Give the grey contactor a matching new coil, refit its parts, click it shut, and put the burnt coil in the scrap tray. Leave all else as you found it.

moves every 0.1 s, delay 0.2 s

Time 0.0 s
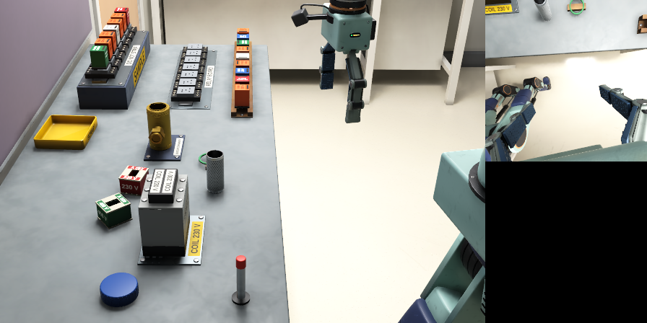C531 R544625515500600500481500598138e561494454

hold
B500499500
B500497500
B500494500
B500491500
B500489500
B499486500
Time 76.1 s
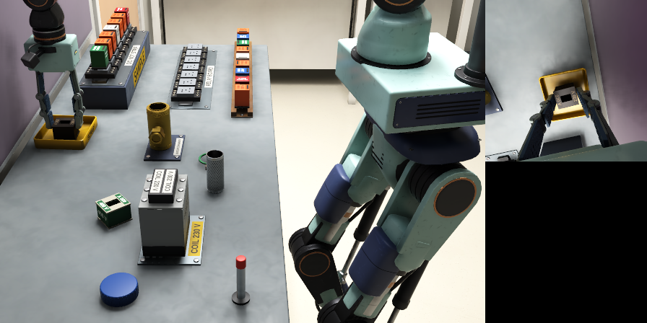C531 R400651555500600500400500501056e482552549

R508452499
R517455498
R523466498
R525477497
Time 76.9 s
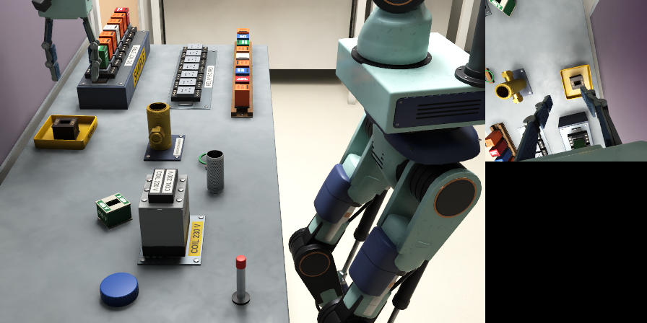C531 R411623553499600500400499501068e494524550

hold
hold
hold
hold
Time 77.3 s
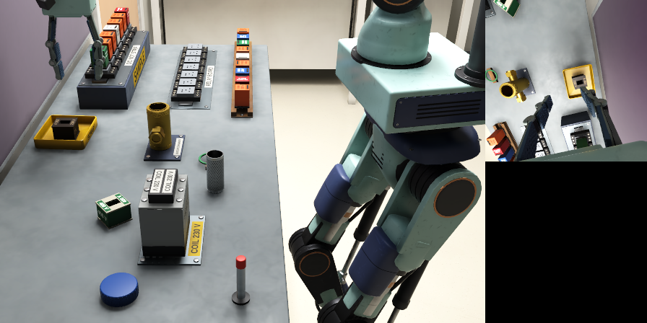C531 R412623553500600500400500500068e495522550

hold
hold
hold
hold
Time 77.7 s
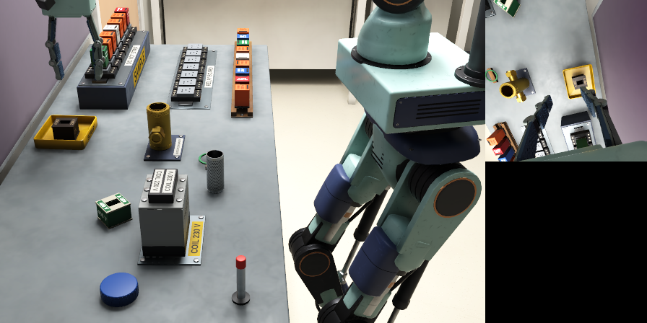C531 R412623553500600500400500500068e495523550

hold
hold
hold
hold
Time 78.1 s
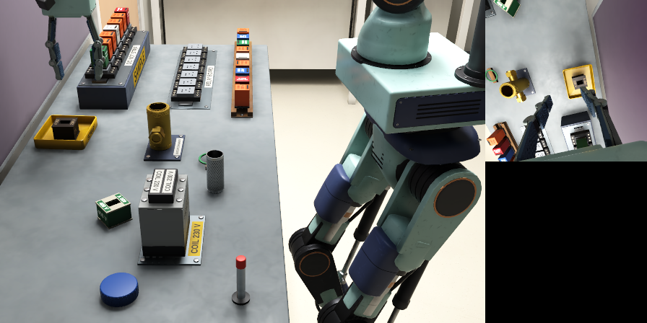C531 R412623553500600500400500500068e495523550

done
